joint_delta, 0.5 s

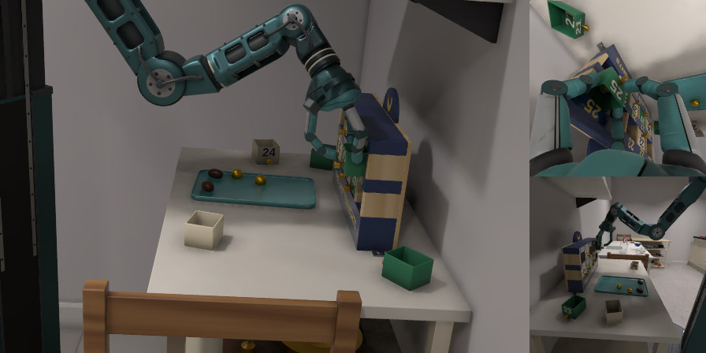R joints -27 27 96 -30 -84 -127, 574 196 182, 22 16 -96, -86 49 -12, 48, tips 0 -38 152, 17 10 147, -34 19 152. Torso joints 783. Base. Camera 1025 -971 583, -43 83 -35, 87 48 7

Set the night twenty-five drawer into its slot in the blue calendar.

R499507490499500502485t500515496i500500500m518489494 B500500500
